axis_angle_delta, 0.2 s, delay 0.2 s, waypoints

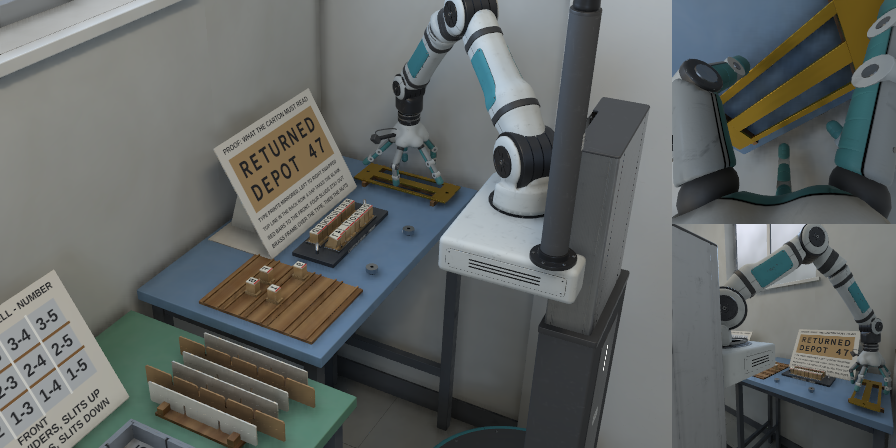R 490 -381 52, 0 -5 -100, -6 -100 5, 121, tips 0 -69 147, 112 -37 130, 40 56 147, -40 56 147, -113 -36 129. Base. Camera -392 1678 1220, 41 -76 -51, -88 -47 -1

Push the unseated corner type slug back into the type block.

position: 0.0 0.1 0.8; rotation: 0.59 0.80 -0.09 0.1; gripper: 12.2; thumb: 0.0 0.0 0.0; index: 0.1 0.0 -0.1; middle: 0.0 0.0 0.0; ring: 0.0 0.0 0.0; little: 0.0 0.0 0.1
base: 0.0 0.0 0.0
